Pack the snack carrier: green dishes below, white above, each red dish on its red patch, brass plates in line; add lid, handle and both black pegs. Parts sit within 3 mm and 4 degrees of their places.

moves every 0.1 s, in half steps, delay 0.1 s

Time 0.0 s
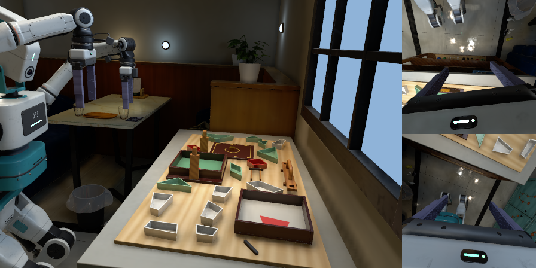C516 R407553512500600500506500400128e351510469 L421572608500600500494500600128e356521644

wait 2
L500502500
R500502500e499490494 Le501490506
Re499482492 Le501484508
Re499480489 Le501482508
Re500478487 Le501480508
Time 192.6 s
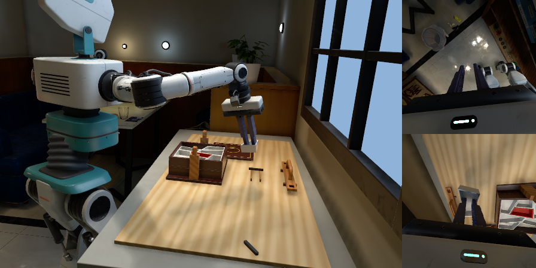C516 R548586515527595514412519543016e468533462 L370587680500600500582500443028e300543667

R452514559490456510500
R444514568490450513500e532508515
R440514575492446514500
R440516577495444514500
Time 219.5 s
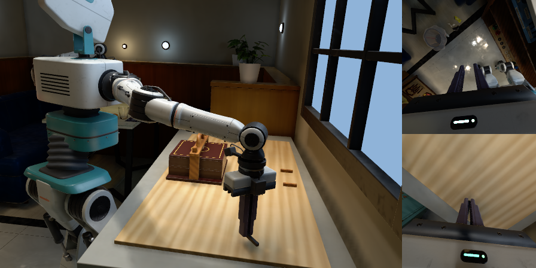C516 R535620435500600500589500545007e466542461 L370580680500600500582500443028e300537667

R474460589500484500500e448474482
R468458607502482501500e450476486
R467456614503480500500e462478491
R466458615502480501500e466478494
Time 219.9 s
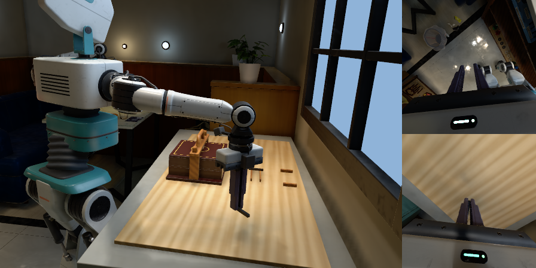C516 R529610455501600499583500555007e455535458 L370580680500600501582500443028e300537667

R465458617503480502500e481480498
R465458617503480502500e490484500
R468456617503478502500e499482502
R468456617502478501500e512486504
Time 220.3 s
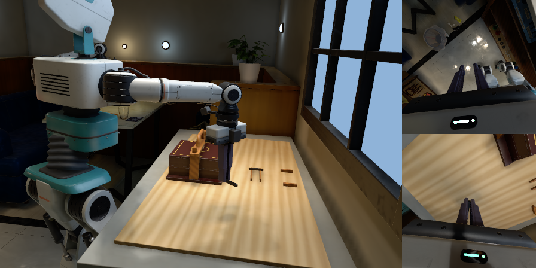C516 R522601480501600499574500568007e450531457 L370580680500600501582500443028e300537667

R466458618502480501500e521488506
R466458618503480502500e534494509
R466456618503480502500e547494514
R468456617502480501500e559496518
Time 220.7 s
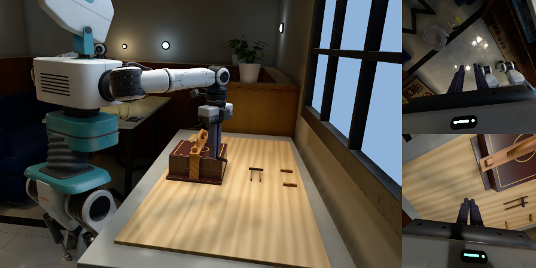C516 R515591506501600499562500578007e455528459 L370580680500600501582500443028e300537667

R466458618502480501500
R466462618502480501500
R466468618502478501500
R467478621503478502500e607518565
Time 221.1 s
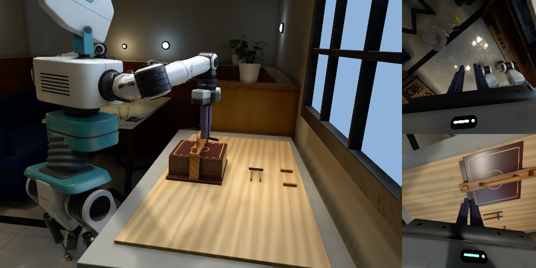C516 R507582531501600499549501587007e470526465 L370580680500600501582500443028e300537667

R464490624503478502500e617534588
R464498624502478501500
R464502621500478500500
R466506623502478501500
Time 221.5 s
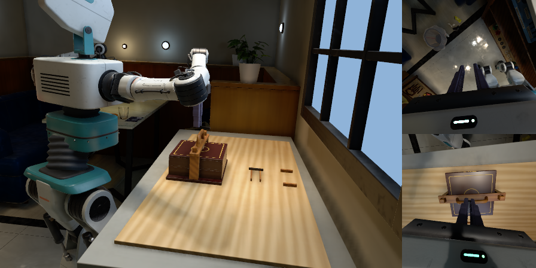C516 R499580558501600499534500594007e495533483 L370580680500600501582500443028e300537667

R464512621502480501500
R467532608502482501500e542542629
R473550590501484498500e521518587
R483556558503490500500e507504543
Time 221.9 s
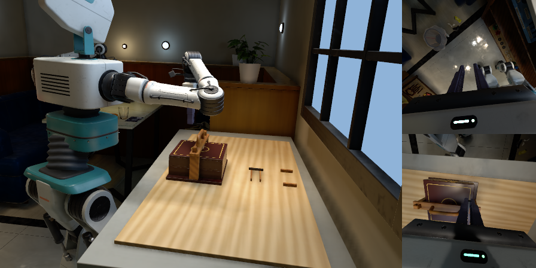C516 R492585583500600499520501598007e511546515 L370580680500600501582500443028e300537667

R492554529503494500500
R497544510
R499530502
R501514498
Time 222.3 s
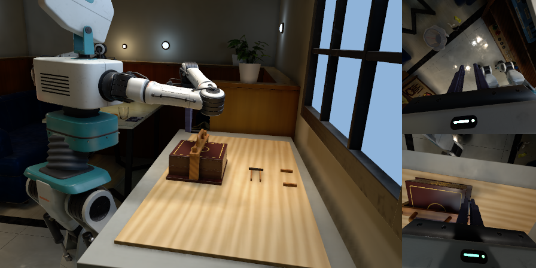C516 R490595589500600500516500599007e512548520 L370580680500600501582500443028e300537667

R501504498
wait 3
R503500500
R506502499
R508502499500500503500
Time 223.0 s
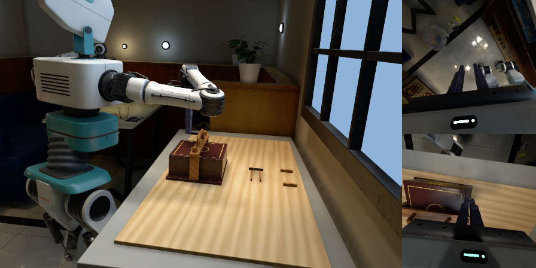C516 R491596589500600500516500599007e512548519 L370580680500600500582500443028e300537667

R510500497
R515500497
R500502500
R500502500
